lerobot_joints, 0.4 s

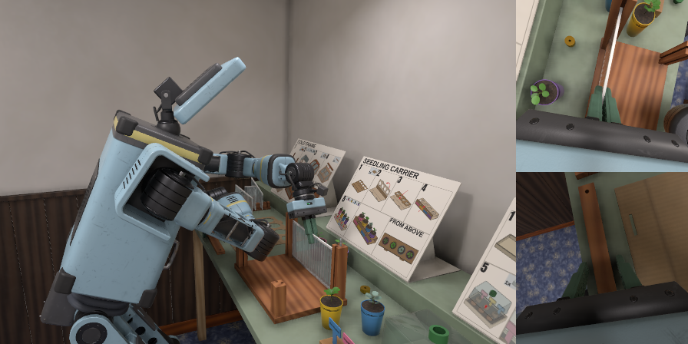R joints 78 -9 -87 98 -133 72 15, 284 240 18, 2 52 -86, 100 -5 -1, 48. L joints 106 -6 -82 71 -94 69 -15, 487 -198 134, 0 -46 -89, -100 0 0, 3. Torso joints 426. Base. Camera -53 -1082 580, 37 90 -22, 93 -38 0
{"right_j1.pos": 78.2, "right_j2.pos": -9.1, "right_j3.pos": -87.4, "right_j4.pos": 97.7, "right_j5.pos": -132.8, "right_j6.pos": 71.9, "right_j7.pos": 15.5, "right_grip.pos": 43, "left_j1.pos": 106.1, "left_j2.pos": -6.2, "left_j3.pos": -82.1, "left_j4.pos": 70.5, "left_j5.pos": -93.7, "left_j6.pos": 69.1, "left_j7.pos": -15.4, "left_grip.pos": 3, "t1.pos": 426.1, "forward.pos": 0.0, "left.pos": 0.0, "turn_left.pos": 0.0}

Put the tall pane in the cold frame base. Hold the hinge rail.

{"right_j1.pos": 78.2, "right_j2.pos": -9.2, "right_j3.pos": -87.4, "right_j4.pos": 97.7, "right_j5.pos": -132.9, "right_j6.pos": 71.8, "right_j7.pos": 15.4, "right_grip.pos": 7, "left_j1.pos": 105.7, "left_j2.pos": -6.1, "left_j3.pos": -82.4, "left_j4.pos": 70.5, "left_j5.pos": -94.0, "left_j6.pos": 68.7, "left_j7.pos": -15.5, "left_grip.pos": 17, "t1.pos": 426.1, "forward.pos": -0.1, "left.pos": -0.2, "turn_left.pos": 0.0}
